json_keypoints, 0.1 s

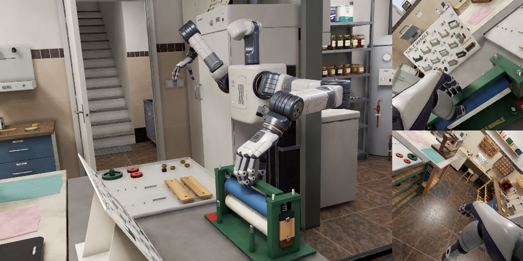R 193 -596 379, 0 0 -100, 100 0 0, 96, tips 15 -12 123, 21 106 124, 4 106 125, -13 107 122, -28 104 102. L 460 685 166, 0 -1 -100, -100 -1 0, 32, tips 15 -23 124, 21 -70 125, 4 -70 126, -12 -70 122, -27 -67 109. Base. Camera 914 1488 501, -34 -92 -20, -93 36 -6
{"right": {"points": [193.3, -595.7, 499.2, 135.3, -595.8, 379.2, 251.3, -595.8, 379.2], "thumb": [14.9, -12.0, 123.1], "index": [21.1, 105.6, 124.2], "middle": [3.9, 106.3, 125.3], "ring": [-12.6, 106.7, 121.6], "little": [-28.1, 104.4, 102.2]}, "left": {"points": [460.0, 686.3, 286.1, 434.0, 685.1, 166.1, 485.7, 685.4, 166.0], "thumb": [15.2, -22.9, 124.3], "index": [21.4, -69.5, 125.2], "middle": [3.9, -69.6, 125.6], "ring": [-12.3, -69.7, 121.6], "little": [-27.4, -66.6, 109.4]}, "base": [0.0, 0.0, 0.000]}

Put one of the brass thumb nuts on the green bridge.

{"right": {"points": [193.3, -595.7, 499.4, 135.3, -595.7, 379.4, 251.3, -595.7, 379.4]}, "left": {"points": [459.9, 686.4, 285.9, 432.4, 685.2, 166.0, 486.9, 685.5, 165.8], "thumb": [15.2, -21.7, 124.3], "index": [21.3, -72.0, 125.2], "middle": [3.9, -71.6, 125.6], "ring": [-12.3, -72.5, 121.5], "little": [-27.7, -72.7, 109.4]}, "base": [-0.1, 0.0, 0.000]}
